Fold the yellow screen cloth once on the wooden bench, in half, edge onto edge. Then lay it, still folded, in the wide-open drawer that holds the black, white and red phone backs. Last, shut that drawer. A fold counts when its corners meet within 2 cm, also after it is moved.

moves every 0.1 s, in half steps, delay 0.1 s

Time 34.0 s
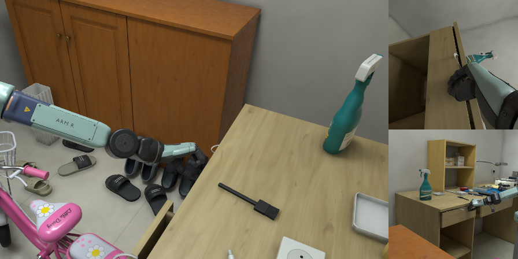C538 R518665405563572471569466564001t515538624i523556626m506552624r490540566l478539559e382594393

R500500498m500528508
R498502496500502500500m500530509
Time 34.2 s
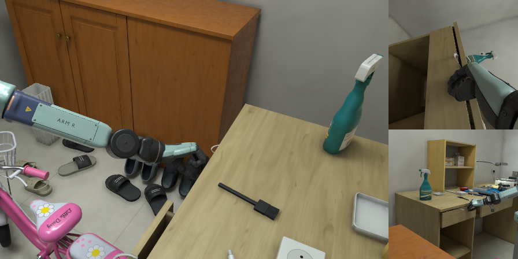C538 R518665405563572471569466564001t515538624i523556626m506551623r490540566l478539559e383593393

Rm500531509
R504500498m500527507
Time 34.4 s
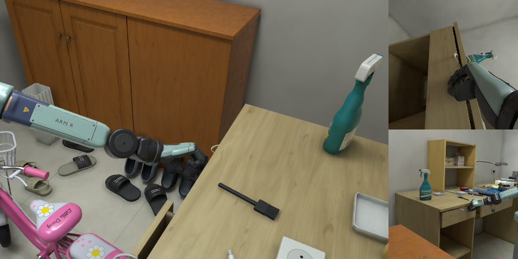C538 R517665405563572470569466564004t515538624i523556626m506557626r490540566l478539559e381594393

R508500497
hold
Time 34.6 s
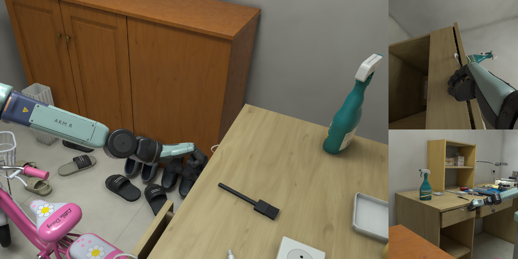C538 R516665405563572470569466564005t515538624i523556626m506560626r490540566l478539559e380594393

R506498498t500498500i500502500m500524505
R498496500
R488494505t500495500i500504500m500525504
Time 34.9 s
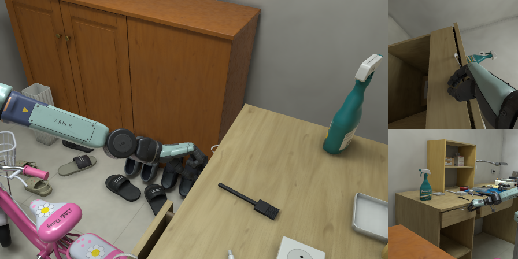C538 R516665405563572470569466564007t515537624i523557626m506562627r490540566l478539559e380594393

R479492509
R473490514t500495500i500505500m499519501
